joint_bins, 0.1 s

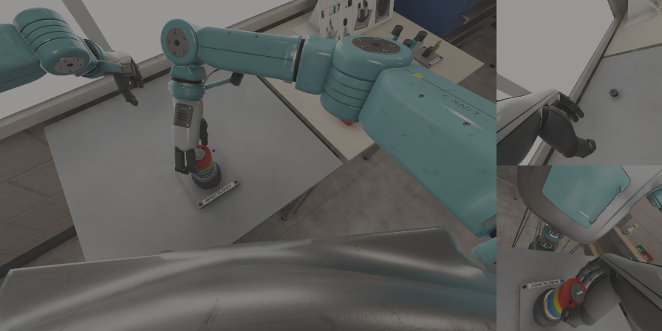R joints 81 -5 -87 63 112 -89 -93, 374 85 930, 0 0 -100, -94 35 0, 57, tips 15 11 124, 22 83 125, 4 82 125. L joints 87 52 -91 104 50 -64 63, 558 240 956, -1 0 -100, -100 -1 1, 45, tips 15 -17 124, 21 -76 125, 4 -78 125. Torso joints 323. Base. Camera 125 -6 1357, 44 -4 -90, -9 -100 0

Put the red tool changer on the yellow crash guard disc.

132 132 132 135 130 127 137 168 128 129 128 128 127 128 128 128 128 124 113 128 110 126 132 126 105 128 125 128 128 130 128 128 129 128 128 128 128 128
